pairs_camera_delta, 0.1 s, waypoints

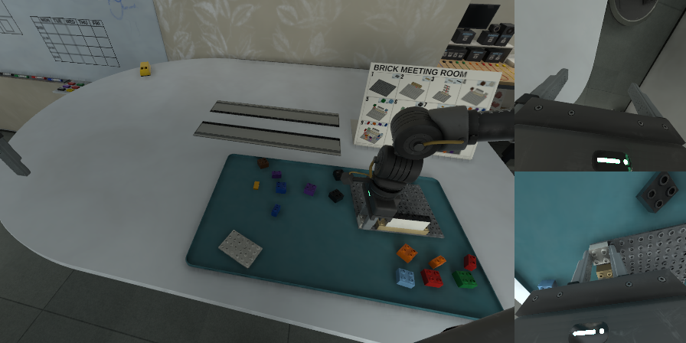R 298 132 649, -1 71 70, 13 -69 71, 30. L -409 37 351, 0 71 70, -19 69 -70, 110. Base. Camera 579, 0 -72 -70

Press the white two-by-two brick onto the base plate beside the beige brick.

R: position x=+1 y=+1 z=+2 rotation rx=+0.0 ry=+0.7 rz=+0.0 grip=+12 | L: position x=+1 y=-1 z=+1 rotation rx=-0.1 ry=+0.1 rz=+0.2 | base forward=+0 left=+0 turn_left=+0.0
